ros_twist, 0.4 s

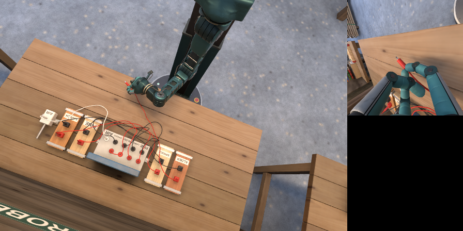R 297 -276 68, -7 -63 -77, 56 61 -56, 16, tips 0 30 106, 8 5 150, -8 5 149. Base. Camera 726 -36 1194, -31 4 -95, -35 92 16

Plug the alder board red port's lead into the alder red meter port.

twist: {linear: {x: 0.033, y: 0.011, z: 0.143}, angular: {x: -0.02, y: -1.16, z: -0.12}}
gripper: {position: 0.000}
thumb: {thumb_x: 0.000, thumb_y: 0.000, thumb_z: 0.000}
index: {index_x: 0.000, index_y: 0.000, index_z: 0.000}
middle: {middle_x: 0.000, middle_y: 0.000, middle_z: 0.000}
cmd_vel: {linear: {x: 0.000, y: 0.000}, angular: {z: 0.000}}
